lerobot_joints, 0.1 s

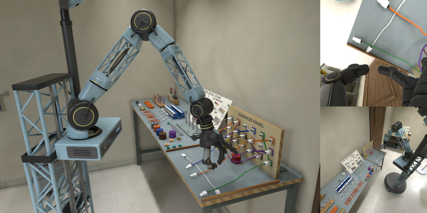R joints -29 36 -34 120 39 17 -85, 687 -20 138, 26 -14 -96, 60 79 5, 21, tips 0 -23 158, 30 124 157, 0 21 160, -30 124 157. Torso joints 565. Base. Camera 555 -996 719, -12 95 -29, 99 11 -4
{"j1.pos": -29.2, "j2.pos": 36.4, "j3.pos": -33.6, "j4.pos": 120.0, "j5.pos": 38.9, "j6.pos": 16.7, "j7.pos": -84.9, "grip.pos": 14, "thumb_x.pos": 0.0, "thumb_y.pos": -23.1, "thumb_z.pos": 158.1, "index_x.pos": 30.3, "index_y.pos": 124.1, "index_z.pos": 157.0, "middle_x.pos": 0.0, "middle_y.pos": 20.7, "middle_z.pos": 160.4, "ring_x.pos": -30.3, "ring_y.pos": 124.4, "ring_z.pos": 157.1, "t1.pos": 565.4, "forward.pos": 0.0, "left.pos": 0.0, "turn_left.pos": 0.0}

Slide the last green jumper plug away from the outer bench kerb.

{"j1.pos": -26.8, "j2.pos": 38.8, "j3.pos": -31.6, "j4.pos": 123.3, "j5.pos": 43.0, "j6.pos": 13.8, "j7.pos": -80.6, "grip.pos": 13, "thumb_x.pos": 0.0, "thumb_y.pos": -23.5, "thumb_z.pos": 158.3, "index_x.pos": 30.3, "index_y.pos": 124.4, "index_z.pos": 156.7, "middle_x.pos": 0.0, "middle_y.pos": 21.4, "middle_z.pos": 160.6, "ring_x.pos": -30.3, "ring_y.pos": 125.0, "ring_z.pos": 156.8, "t1.pos": 565.3, "forward.pos": 0.3, "left.pos": 0.0, "turn_left.pos": 0.0}
